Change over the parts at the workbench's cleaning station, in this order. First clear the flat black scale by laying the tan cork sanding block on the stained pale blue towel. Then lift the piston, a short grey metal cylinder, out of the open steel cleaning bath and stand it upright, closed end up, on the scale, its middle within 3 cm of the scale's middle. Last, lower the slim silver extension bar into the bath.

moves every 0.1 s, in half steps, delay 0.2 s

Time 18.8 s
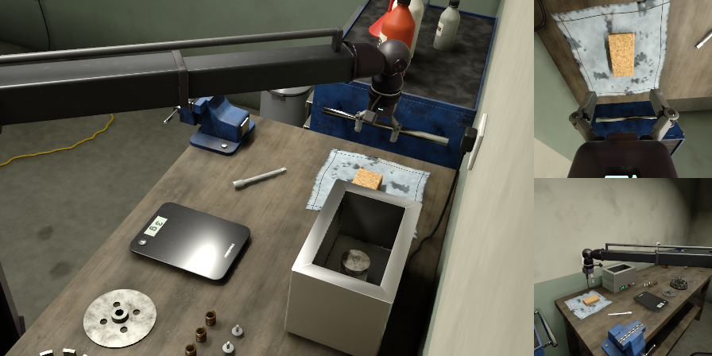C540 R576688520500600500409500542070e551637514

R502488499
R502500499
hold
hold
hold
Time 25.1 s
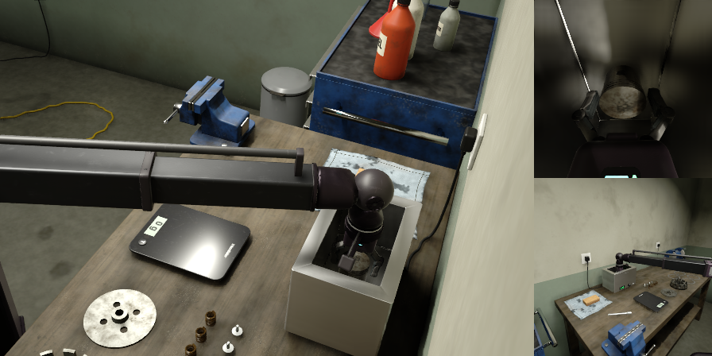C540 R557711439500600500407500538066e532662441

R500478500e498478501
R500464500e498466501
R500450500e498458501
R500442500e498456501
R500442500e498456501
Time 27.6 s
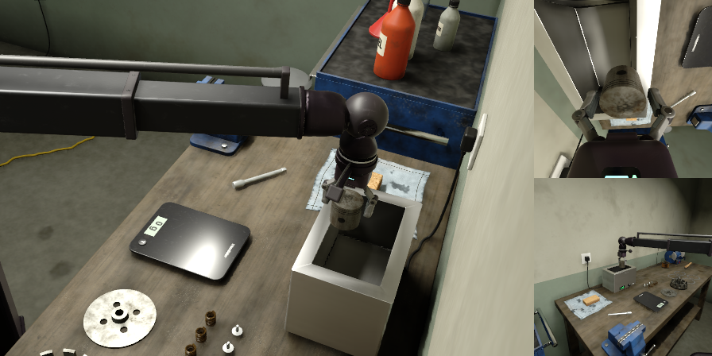C540 R543676445500600500410500544066e518627446

R400500540500512500500
R401500539501514502500
R401500539501514502500
R401500539500514500500
R401500539500514500500
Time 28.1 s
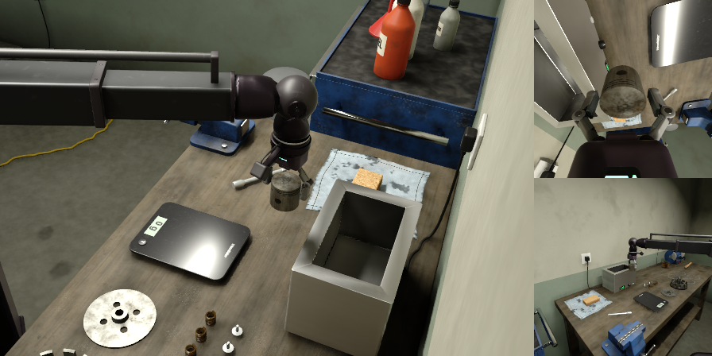C540 R516676456500600500417500555066e491627455

R401500539501514502500
R403500539501514502500
R405500536500512500500
R412500534500512500500
R425500529500510500500
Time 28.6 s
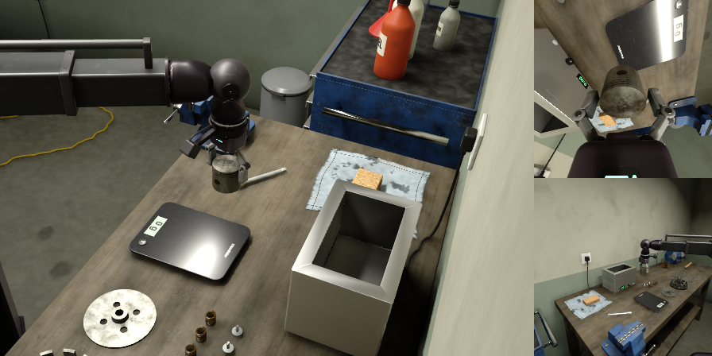C540 R489676467500600500425500566066e464627465

R446500522501508502500
R465500514
R483500506500502500500
hold
hold
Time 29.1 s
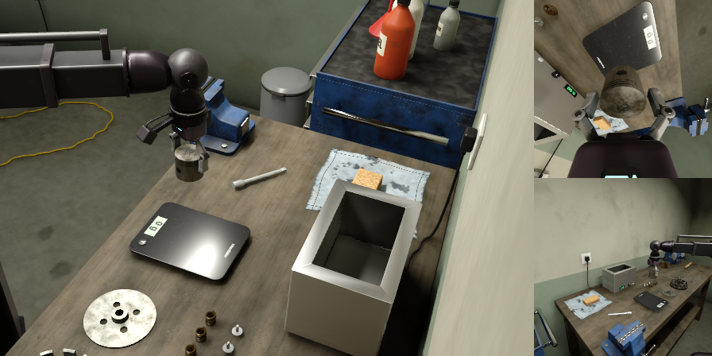C540 R476676472500600500429500570066e451627469

hold
hold
R500506500e499506498
R500516500e499518498
R500528500e499530498
R500538500e499538498
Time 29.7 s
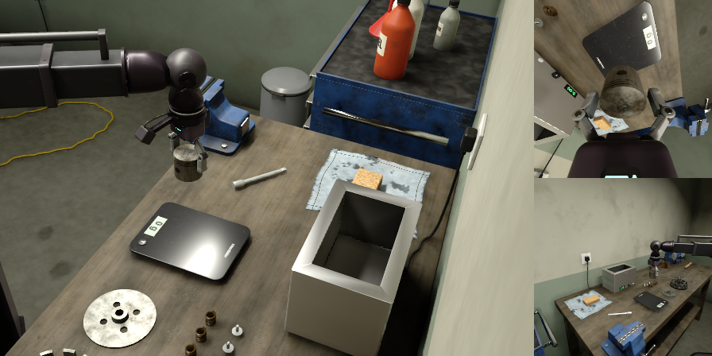C540 R476677472500600500429500570066e451628469

R500548500e499542498
R500556500e499544498
R500556500e499544498
R500554500e499542498
R500556500e499542498
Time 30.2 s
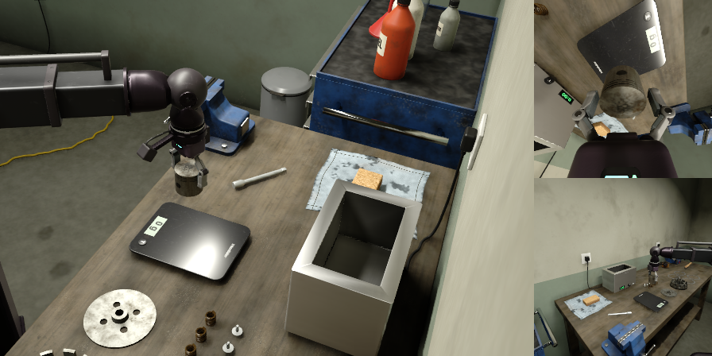C540 R476688472500600500429500570066e451640469

R499554498e499542498
R499554498e499542498
R500556500e500542500
R500554500e500544500
R500554500e500542500
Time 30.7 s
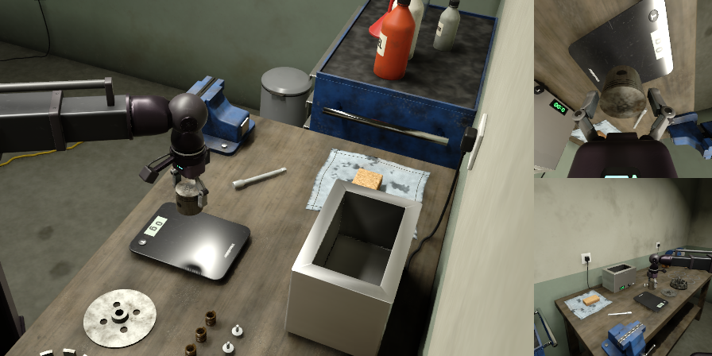C540 R476701472500600500429500570066e451653469

R500556500e499542498
R500556500e500542500
R500556500e499542498
R500552500e499542498
R500546500e499542498
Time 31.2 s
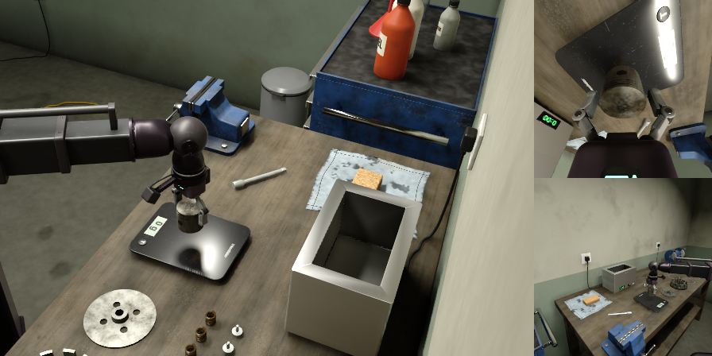C540 R476713472500600500429500570066e451665469

R500534500e499536498
R500516500e499518498
Re499504498
hold
hold
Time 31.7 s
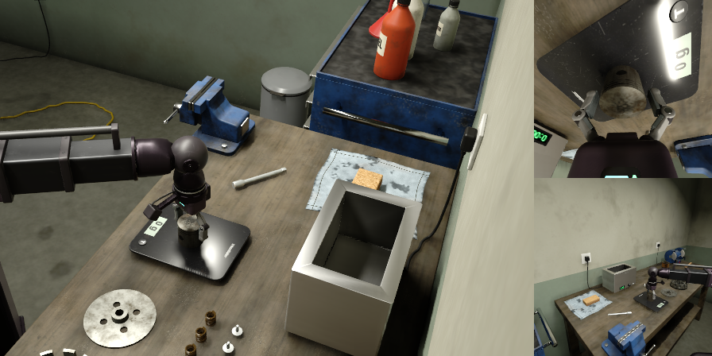C540 R476721472500600500429500570066e451672469

hold
R499502498500500500510
hold
R500500500
hold
hold
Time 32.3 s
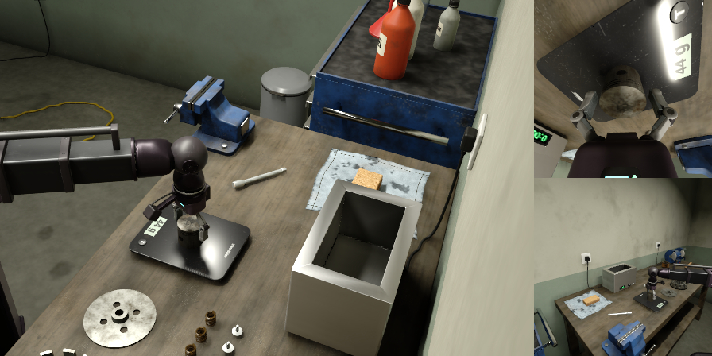C540 R476721472500600500429500570070e451672469

hold
R500494500
R500480500e499482498
R500466500e499466498
R499456498e499460498
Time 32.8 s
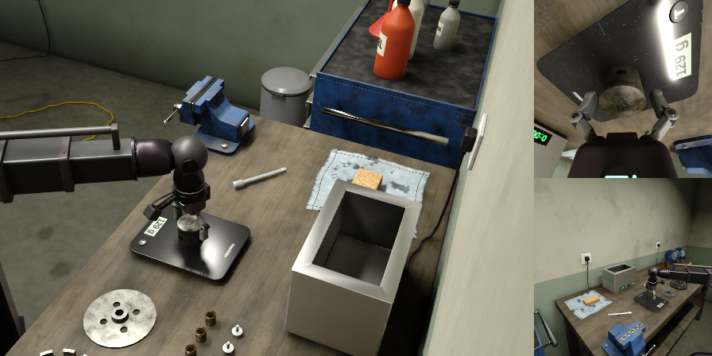C540 R476720472500600500429500570070e451671469

R499458498e499458498
R500468500e500470500
hold
hold
hold
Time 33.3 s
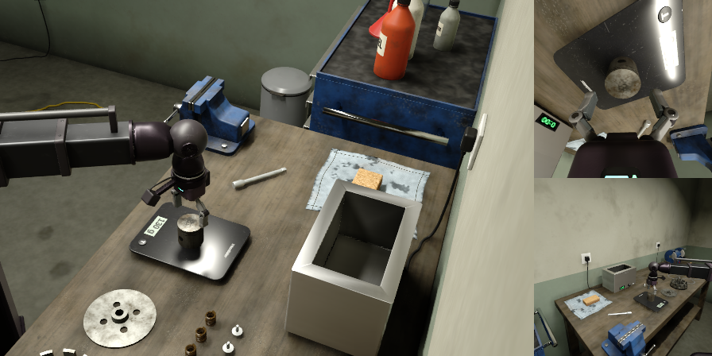C540 R476711472500600500429500570070e451662469

hold
hold
R510498518500502500500
R523498539500506500500
R539500561500508500500
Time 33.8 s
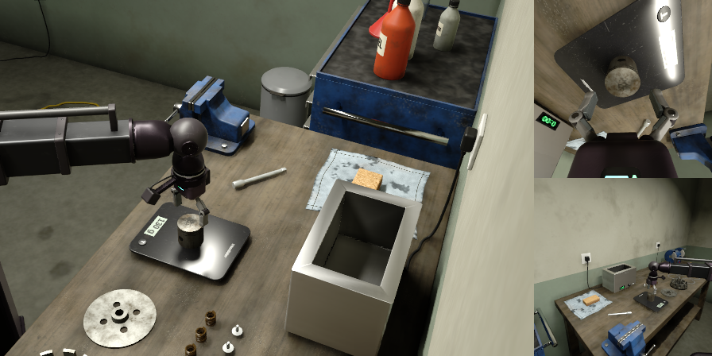C540 R476711474500600500429500571070e451662470

R549502576500510500472
R555500587500512500500
R556500591502512499500
R558500592502512499500
R558500592500512500500
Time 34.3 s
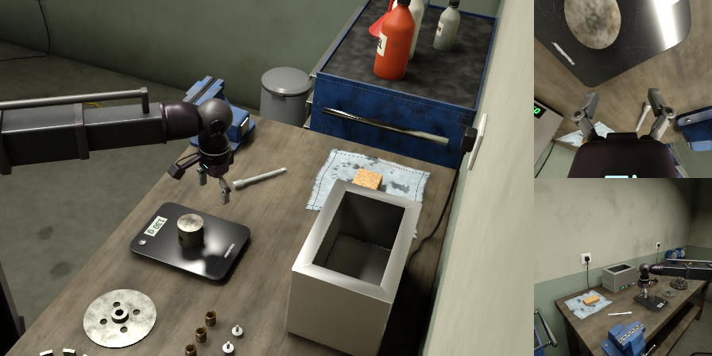C540 R490711495500600500437500577057e465662489

R558500592500512500500
R556500591502512499500
R551498582502510499500
R543500570500508500500
R532500551500506500500
